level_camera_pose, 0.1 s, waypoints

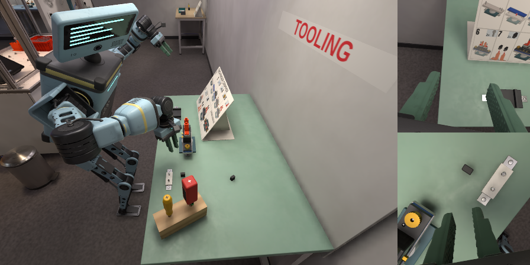R -106 598 577, 17 98 -13, -63 0 -78, 22. L -185 403 1236, 65 76 -6, -9 0 -100, 58. Base. Camera 1590, 1 66 75, 100 -1 0
R474649394517598487437500422022 L454601559565576494491500400058 B500500500

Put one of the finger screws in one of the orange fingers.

R466666381502600498419500441022
